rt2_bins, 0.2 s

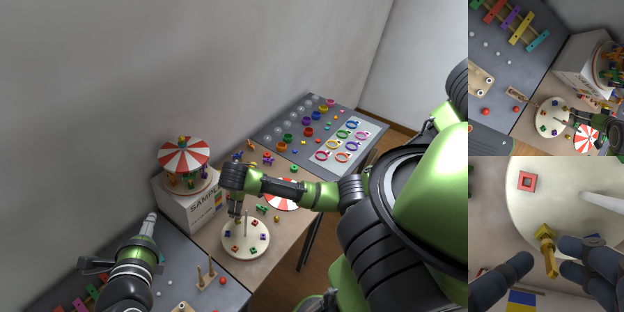R 513 -1 90, -4 7 -100, -41 91 8, 20, tips 0 -19 145, 12 18 146, -12 18 146. L 437 368 397, 52 -27 -81, 44 -73 52, 126, tips 0 75 145, 12 -74 147, -12 -74 147. Base. Camera 123 457 934, 48 -53 -70, -75 -67 0

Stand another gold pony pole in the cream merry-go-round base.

0 134 119 146 128 128 119 215 128 128 128 128 128 128 128 128 128 128 128 128 128 128 128 0 128 128 128 128 128 128 128 128 128 128 128 128
